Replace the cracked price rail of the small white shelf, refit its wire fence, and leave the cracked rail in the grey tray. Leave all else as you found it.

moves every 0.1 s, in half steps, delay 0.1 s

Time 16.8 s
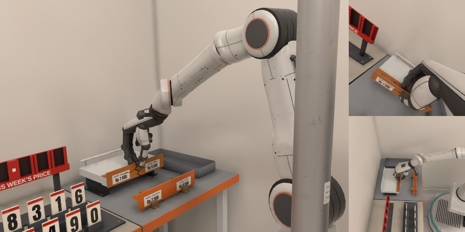C511 R463592533494600506426491567013t522549677i534584678m509583678r486557594l470555585e552492433

Rt500504500i500495500m500494500
Rt500504500i500495500m500494500
Rt500504500i500495500m500494500
Rt500504500i500495500
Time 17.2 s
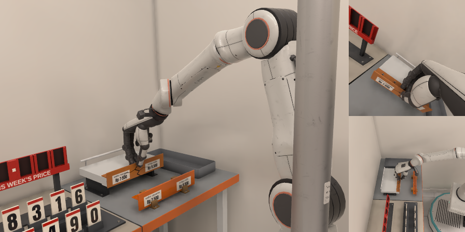C511 R463592533494600506426491567002t522554677i534577678m509576679r486557594l470555585e552492433

Rt500505498i499498499m500497498r500500499
Rt501515494i498494497m500493495r500501496l501501497
Rt502525490i497490495m499488493r500500496l501501496
Rt503526490i497489495m499487493r500500496
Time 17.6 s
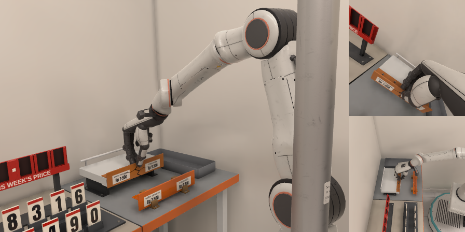C511 R463592533494600506426491567000t522556676i533576678m509576678r486557591l470556582e551492433

Ri497488495r500500496l501501496
Rr500500496
Rm498487493r500501496l500501497
Rr500501496l500501497
